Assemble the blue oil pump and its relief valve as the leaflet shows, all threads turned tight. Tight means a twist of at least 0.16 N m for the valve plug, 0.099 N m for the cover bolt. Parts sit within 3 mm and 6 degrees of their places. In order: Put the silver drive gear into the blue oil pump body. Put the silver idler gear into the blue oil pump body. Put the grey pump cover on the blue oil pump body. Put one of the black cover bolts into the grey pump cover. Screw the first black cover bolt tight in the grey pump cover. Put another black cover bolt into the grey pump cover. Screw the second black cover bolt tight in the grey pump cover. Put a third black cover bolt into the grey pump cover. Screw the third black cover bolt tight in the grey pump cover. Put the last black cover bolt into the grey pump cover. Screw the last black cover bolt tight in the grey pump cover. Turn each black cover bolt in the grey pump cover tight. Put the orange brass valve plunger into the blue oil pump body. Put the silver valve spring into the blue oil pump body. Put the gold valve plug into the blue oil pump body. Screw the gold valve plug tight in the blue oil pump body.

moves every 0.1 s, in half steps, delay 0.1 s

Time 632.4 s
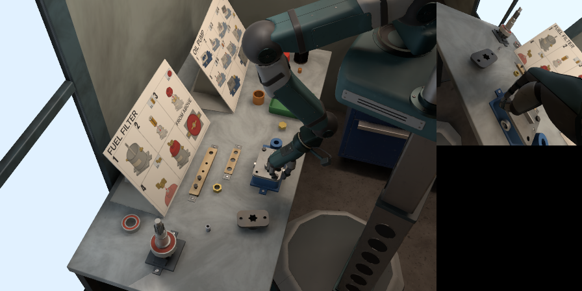C550 R545784453499600500400499491002t517535624i516561626m506544575e526657455

R500502534501514498500
R486506527501510498500i499500500
R472508510
R475502487500496500500
R491498473500490500500
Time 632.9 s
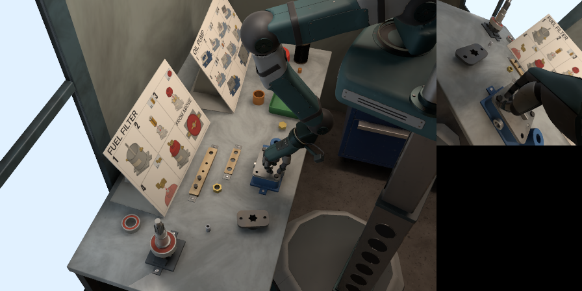C550 R541785457500600500400500496003t514533624i516559625m506544575e525656460

R500498469500486500500
R502500470500486500500
R516502479t508503500
R531504493t506503500
R525502513500504500500
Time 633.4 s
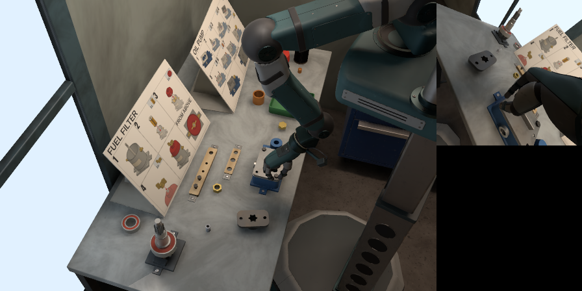C550 R545784451500600500401500488002t516534624i516560625m506544575e526657453

R509500525500510500500t499500500
R500500531500514500500
R503502533501514498500
R504506527501510498500
hold
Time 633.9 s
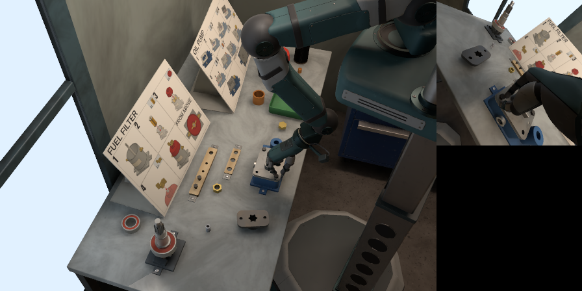C550 R546784458500600500400500497002t515534624i516560625m506544575e526657461

hold
hold
R500482500t500494500i500506500
R497464501499500502500
R488454501501500507500
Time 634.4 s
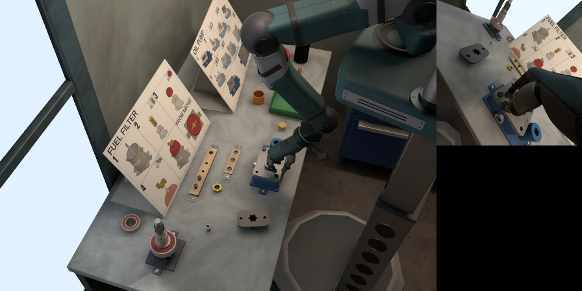C550 R546782458500600500400500498007t515531624i516563625m506544575e526657461

R478458500502498514500
R461476502503498524500t500499500
R446496504504496531500
R440508503504496536500
R438512502506496537500
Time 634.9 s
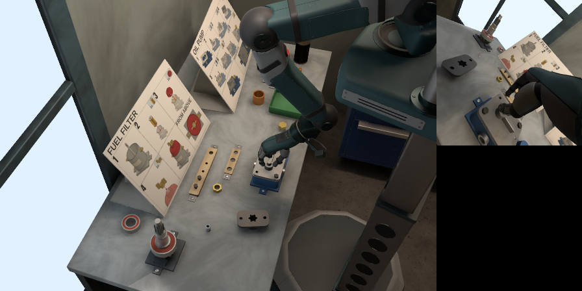C550 R534776458478598502402479495011t515528624i516566625m506544575e526656462

R429516502507496535500
R419518505508496533500
R405518505509496522500
R399520504510494507500
R397520503510494489500
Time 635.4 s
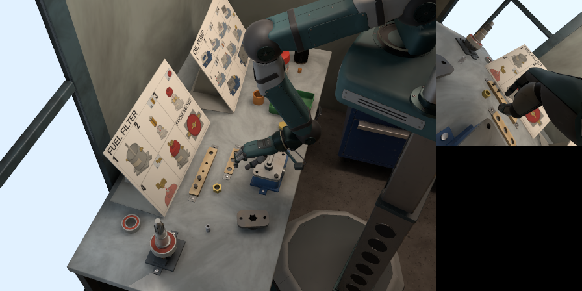C550 R511781459458590508410458489011t515528624i516566625m506544575e527662462

R399518504510494476500
R408516504509494466500
R417516504508496463500
R422516503506496463500
R428520503505496464500
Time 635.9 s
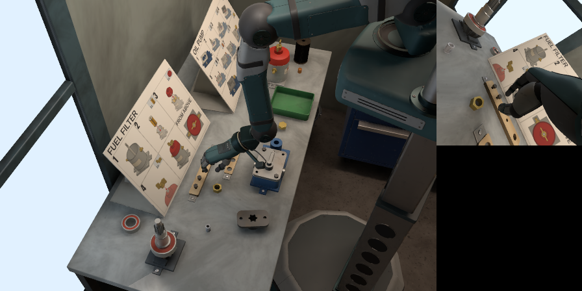C550 R489786460482598513403485482011t515528624i516566625m506544575e524650462

R447528502504496475500
R472536501503498486500
R491538500
R500530500
R503518499500500500500
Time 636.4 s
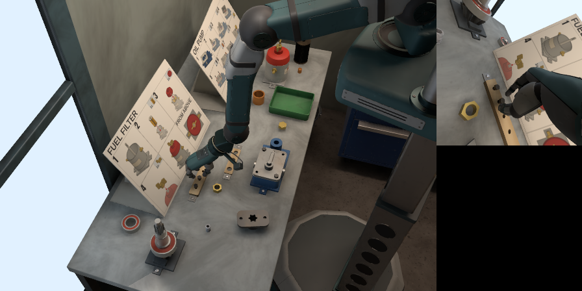C550 R482794461494599515402498480011t515528624i516566625m506544575e525655462

hold
hold
hold
Rt500505500i500495500
hold
Rt500505500i500495500
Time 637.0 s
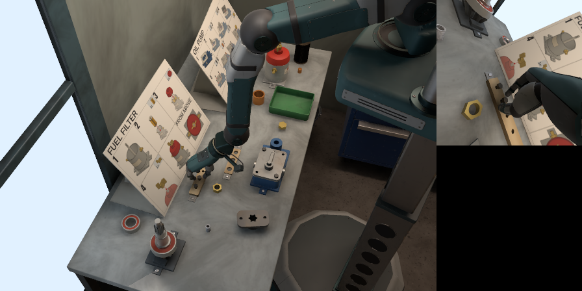C550 R482795461494599515402497480006t515531624i516562626m506544575e526656462

Rt500504500i500495500
Rt500504500i501495500
Rt499500500i500497500
Rt500504498i501495498m500500499
Rt501508497i501492497m500500497
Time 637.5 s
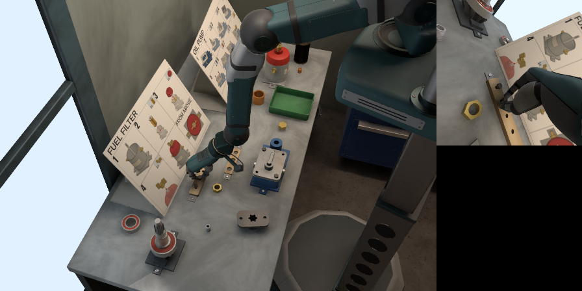C550 R482795461494599515402497480003t515533625i516559626m506544574e526656462

Rt501511496i501490496
Rt501510497m500500497
Rt501510497m500500497
Rm500500497
Rm500500497
hold
Rm500500497
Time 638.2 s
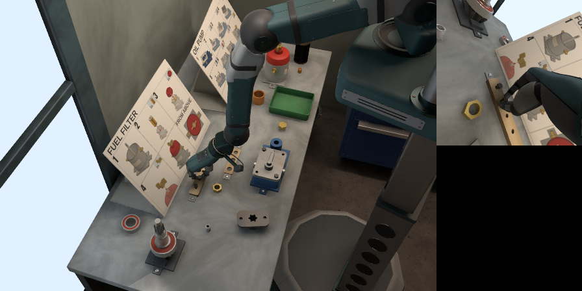C550 R482795461494599515402497480001t515535624i516558625m506544568e526656462

R500490500
R500472500m500500497
R508452502
R520438506m500500497
R546442510500502500500
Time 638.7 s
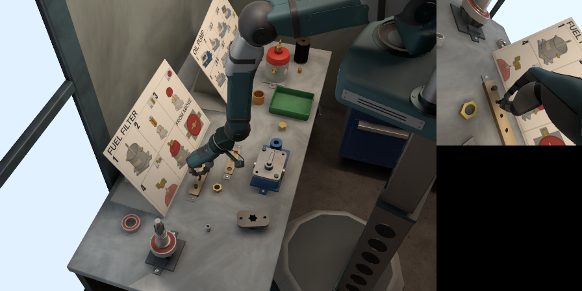C550 R484786461494599515402497480001t515535624i516558625m506544564e524647463

R577458517500504500500
R598474524500506500500
R606482526500508500500
R608484527501508498500
R608484527501510498500
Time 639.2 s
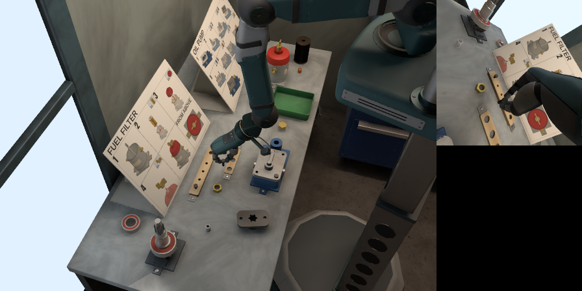C550 R507778466495599515401497485001t515535624i516558625m507544563e524640467

R608484527501510498500
R608486527500512500500
R608486527500512500500
R608486527500514500500
R604492525501516498500
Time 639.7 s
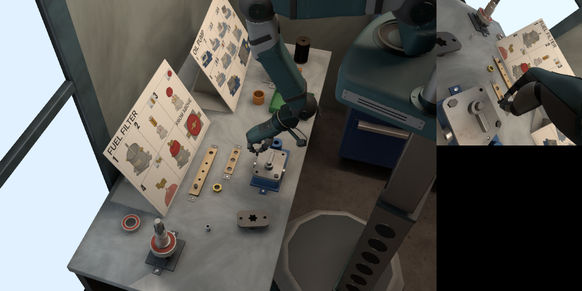C550 R534774472496599516400497495001t515535624i516558625m507544563e525644476

R600504525501518498500
R578518520501514498500
R545532512500508500500
R518530505500504500500
hold
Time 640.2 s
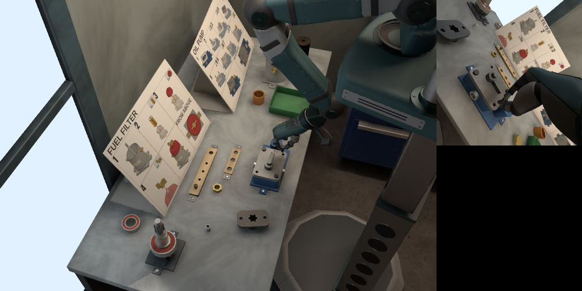C550 R550779476498599516400497505001t515535624i516558625m507544563e528656484

hold
R499500502
hold
R500502500
R500504500
R500508500
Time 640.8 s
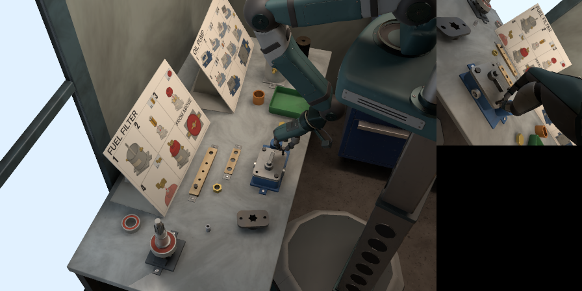C550 R551779476499599516400498506001t515535624i516558625m507544563e528657484

R499510502
R500510500
R502510501
R502512501
R500514500
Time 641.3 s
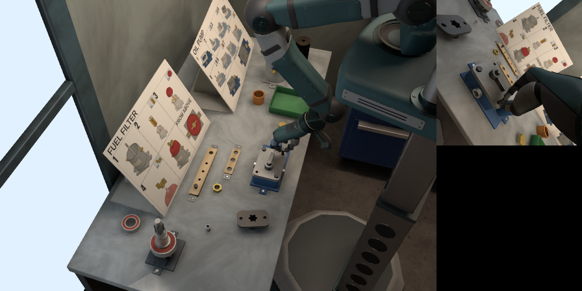C550 R551782476499599516400498506001t515535624i516557625m507544563e529659484

R500510500
Rt502508498m500501500
Rt501504499i500497499
R500500500t501501500i500499500m500500501
Rm500499502
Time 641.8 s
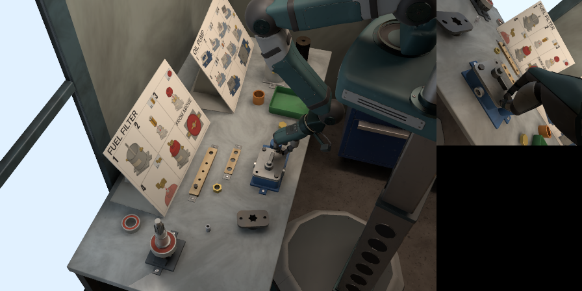C550 R551783476499599516400498506000t516537623i516556624m507545563e529660484

Rm500499503
R500498500t500503499i500497499
R502498501m500500502
hold
R504500500
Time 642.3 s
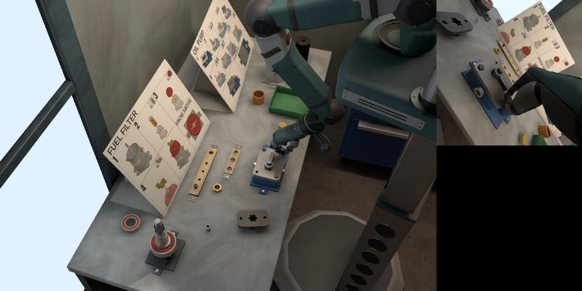C550 R551783476499599516400498506000t516537624i516556625m507544566e529660484

hold
R502502501
R500506500
R500506500
hold
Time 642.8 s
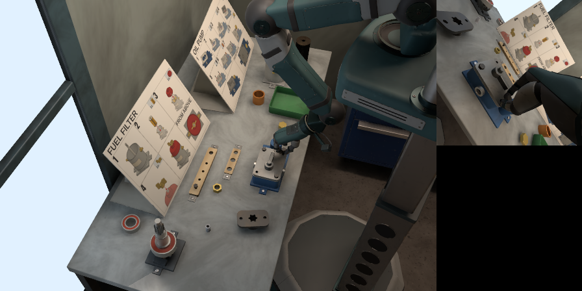C550 R551784476499599516400498506000t516537624i516556625m507544566e530661484

hold
hold
R499502502497504501500
R499504502495508502500
R501504503490516502500
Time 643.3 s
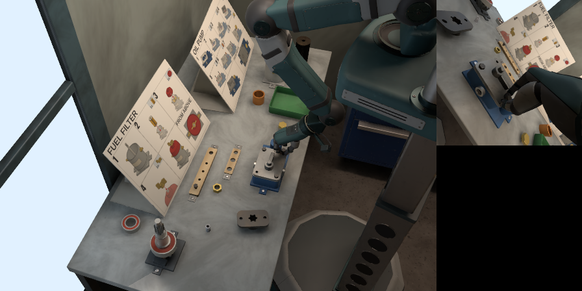C550 R551784476499599515400498507000t516537624i516556625m507544566e530661484

R501502503485524503500
R500500504480530503500
R500500504482530504500
R502500505481528506500
R503500504483528507500
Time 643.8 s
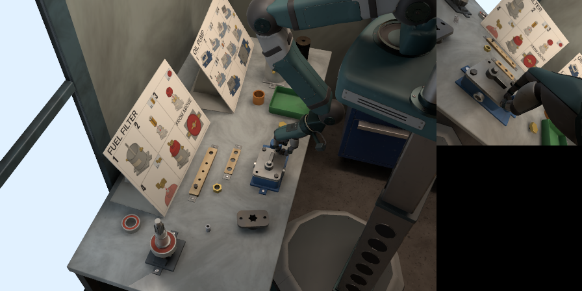C550 R551785477497600501404497529000t516537624i516556625m507544566e530661487

R503500504483530507500
R503500504482530509500
R503500504484528510500
R503500504484528510500
R503500504486524511500
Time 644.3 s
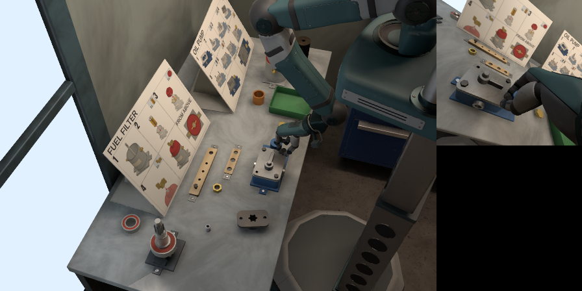C550 R551785477488598487415497553000t516537624i516556625m507544566e532664490

R504500502489518508500
R502500501495510504500
hold
hold
R498500499505492496500
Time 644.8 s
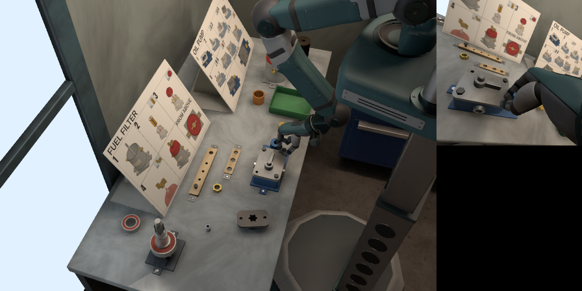C550 R551785477482597482422497562000t516537623i516556625m507544566e534666491

R498500499511484492500
R496500498514476489500
R497500496516474490500
R497500496516472490500
R499498497518472491500
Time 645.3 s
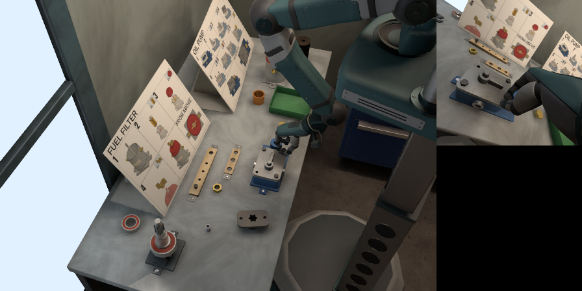C550 R551785477492599491411497546000t516537623i516556625m507544566e532663489

R499498497517472493500
R498500495517472493500
R497500496514476494500
R499500497511482497500
R498500499505490498500
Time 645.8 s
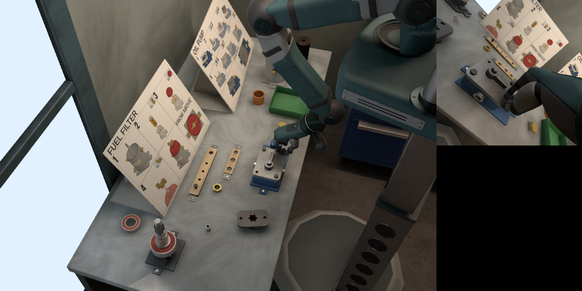C550 R551785477498600504403497525000t516537623i516556625m507544566e530661486

R500500500
hold
R500500500500500500500
R500500500t500502500
Rt500501500i500499500
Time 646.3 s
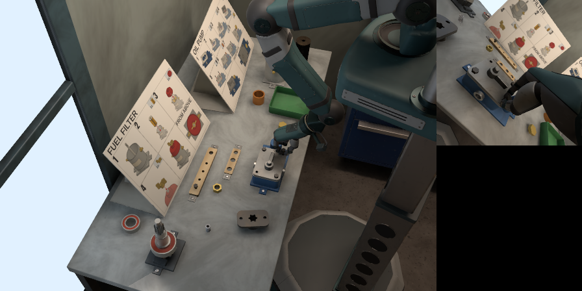C550 R551785477499600505403498523000t516537624i516556625m507544566e530661486

Rt500499500i500501500
Rt500497500i500503500
Rt500496500i499504500
hold
hold
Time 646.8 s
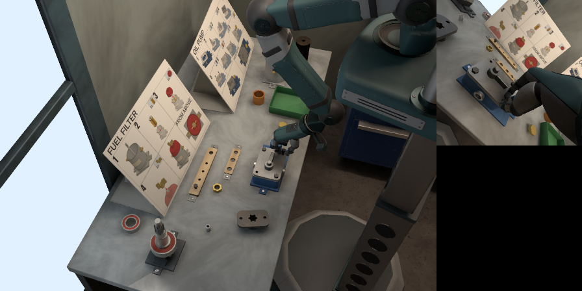C550 R551785477499600505403498523003t516533624i516559625m507544566e530661486

Rt500500499i500502500
Rt500501500
hold
Rt500499500i500501500m500500502
Rt500499500
Rm500500502
Rt500499500i500501500m500500502
Rm500500502
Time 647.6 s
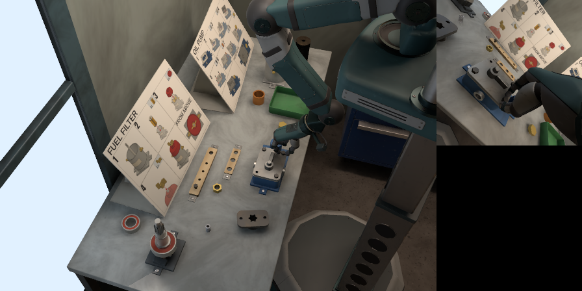C550 R551785477499600505403498523006t516532624i516563625m507544569e530661486

Rt499498501m499500505
Rt500502500i500497500
Rt500501501i500498501m500500503
Rt500503499i500498499
Rt500508498i500493498m500500498
Rt499500500i499500500m500500501
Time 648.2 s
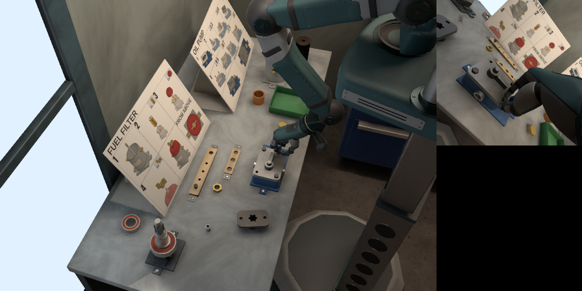C550 R551785477499600505403498523002t515534624i516559625m506544573e530661486

Rt500498501i500502501m500500501
R503498508498508499500t500502499i500498499m500500501
R505498516494516499500t501508498i501492498m500500497
R506498519492518498500t500499500i500501500m499500500
R503498515494514499500m500500501
R497498510496508498500t499496501i499504501
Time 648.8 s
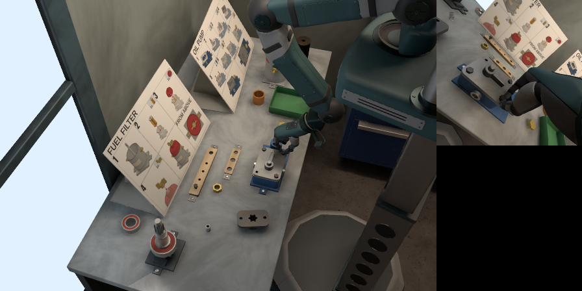C550 R552784479500600502405499531000t515536623i516558624m506544572e531660490

Rt500498501
R499498502500500500500
hold
hold
R495500502
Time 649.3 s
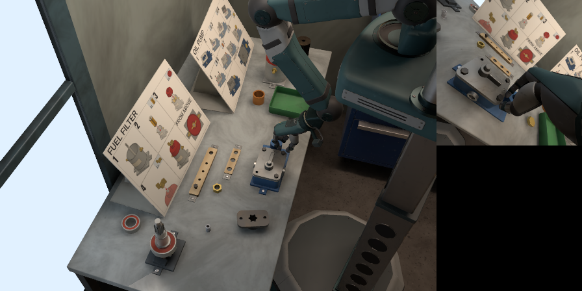C550 R552784480500600500406500535005t515532625i515562625m506544574e532659492

R488500501
R489500490500494500500
R491500478500488500500
R491500469500484500500
R490500468500486500500
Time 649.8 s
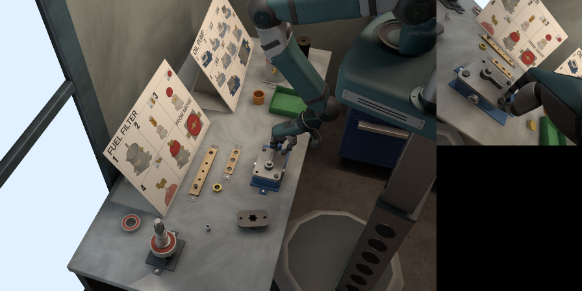C550 R550784478500600500404500529008t512530625i515562625m506544574e530659486

R506500476500490500500t504504499
R522500484t503504499
R525502504500506500500t501501500
R516500522499512502500t499500500
R511500531500516500500
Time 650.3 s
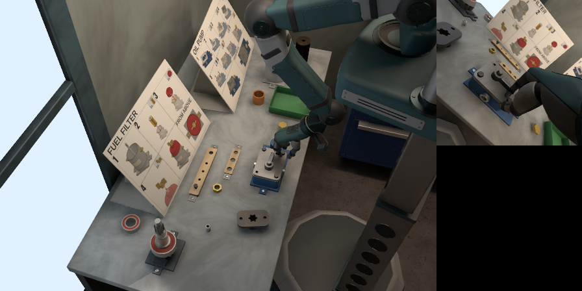C550 R552784474500600500404500527005t516532624i515563626m506544574e530661486

R513500531498516499500i500497499
R496500525i501495499
R477500515500502500500
R472500497500494500500i500499500
R483500480500488500500
